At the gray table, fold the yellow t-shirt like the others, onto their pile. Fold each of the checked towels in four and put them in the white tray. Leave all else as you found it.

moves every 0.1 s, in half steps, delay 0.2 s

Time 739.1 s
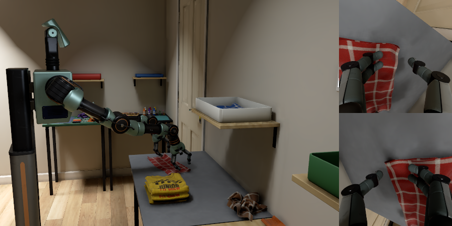C510 R519651669533593517411536474051t500466646i512533647m488533647e434578617 L490651729535593514578463550050t500534646i512467647m488467647e393585700

R488460494497500512500 L489458496492500511500
R483450492494500516500 L485452492491502513500
R473450495495498518500 L486452480489502514500
R464452504497498517500 L490454465489504514500
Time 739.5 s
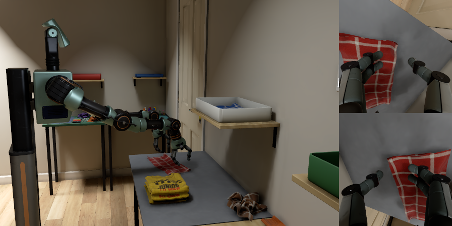C510 R519644668526595515408529473050t500466646i512533647m488533647e436574618 L489644728528595509580471552050t500534646i512467647m488467647e395582701

R460460508500498518500 L492458455488504512500
R455464508500500518500 L492462451487504510500
R452468507500500518500 L489470448487504510500
R451474508499500516500 L488474446488506512500
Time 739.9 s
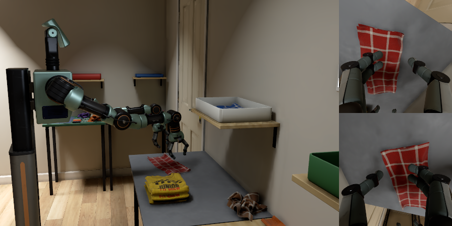C510 R512635669513598514406517471050t500466646i512533647m488533647e436574619 L487635721520598501584483552050t500534646i512467647m488467647e398578700

R449480509501500515500 L485480445487506510500
R451486508502502514500 L487484449489506510500
R468492502501502511500 L488492466492504506500
R485496501
